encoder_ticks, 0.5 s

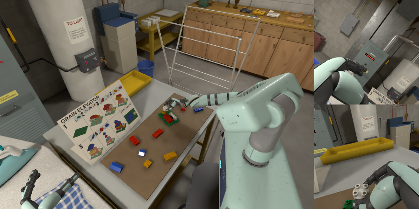R joints -29 63 10 106 26 -15 115, 396 -525 61, 68 46 -57, 56 -83 1, 16, tips 13 19 104, 13 57 105, 5 38 53. L joints 53 85 -16 112 111 -37 97, 508 206 496, 17 -98 -13, -98 -18 3, 81, tips 13 10 103, 18 -89 104, 3 -89 105. Torso joints 263. Base. Camera 228 335 893, 19 -71 -68, -97 -24 -1
1721,2762,2166,3248,2349,1878,3352,16,13,19,104,13,57,105,5,38,53,2646,3016,1863,3326,3316,1630,3147,81,13,10,103,18,-89,104,3,-89,105,263,0,0,2048

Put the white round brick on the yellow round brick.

1741,2749,2149,3237,2341,1877,3344,1,14,32,101,15,43,101,5,38,53,2646,3016,1864,3326,3316,1630,3147,81,13,10,103,18,-89,104,3,-89,105,263,0,0,2048
